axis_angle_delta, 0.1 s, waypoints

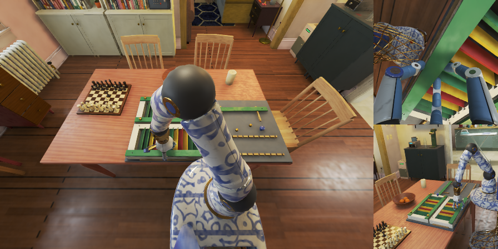R 287 263 72, -2 1 -100, 100 0 -2, 39, tips 0 -32 147, 22 15 145, -19 14 146. Base. Head 0 57. Camera 10 151 784, 54 0 -84, 0 -100 0

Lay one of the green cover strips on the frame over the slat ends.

position: 0.0 0.0 -0.3; rotation: 0.85 -0.53 0.07 0.1; gripper: 2.4; thumb: 0.0 0.7 -0.2; index: -0.2 -0.3 -0.1; middle: 0.3 -0.5 -0.2
base: 0.0 0.0 0.0
head: 0.2 -0.8
